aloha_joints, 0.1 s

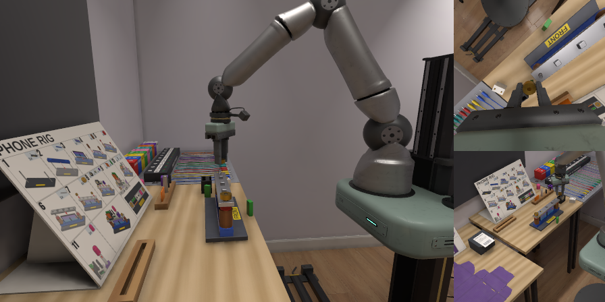R joints 24 23 9 109 -5 49 -157, 495 -138 940, 0 -1 -100, 58 82 0, 27. Torso joints 485. Base. Camera 548 654 1129, -9 -98 -20, -100 9 -1
[0.425, 0.395, 0.160, 1.902, -0.089, 0.848, -2.746, 0.24, 0.485, 0.000, 0.000, 0.000]

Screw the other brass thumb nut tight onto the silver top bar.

[0.428, 0.389, 0.234, 1.907, -0.123, 0.854, -2.937, 0.00, 0.485, 0.000, 0.000, 0.000]
